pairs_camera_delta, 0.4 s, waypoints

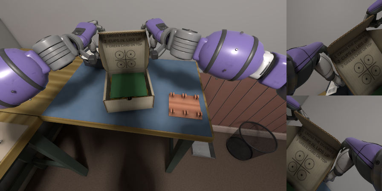R 15 -229 536, -28 3 96, -32 -95 -6, 62, tips 18 -5 125, 15 99 126, 6 44 74, -10 40 66. L -175 -209 519, 10 0 100, -13 99 2, 89, tips 19 5 125, 23 -99 126, 7 -100 125, -10 -40 66. Base. Camera 494, 0 -66 -75

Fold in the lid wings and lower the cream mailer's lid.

R: position x=+0 y=+51 z=-18 rotation rx=+14.0 ry=-1.2 rz=+1.7 grip=-1 thumb thumb_x=+0 thumb_y=+0 thumb_z=+0 index index_x=+0 index_y=+0 index_z=+1 middle middle_x=+0 middle_y=+0 middle_z=-1 ring ring_x=+0 ring_y=+0 ring_z=-1 | L: position x=+10 y=+51 z=-18 rotation rx=+14.2 ry=-1.4 rz=+1.2 grip=-1 thumb thumb_x=-1 thumb_y=-1 thumb_z=+0 index index_x=+0 index_y=+0 index_z=+0 middle middle_x=+0 middle_y=+0 middle_z=+0 ring ring_x=+0 ring_y=+0 ring_z=-1 | base forward=+0 left=+0 turn_left=+0.0
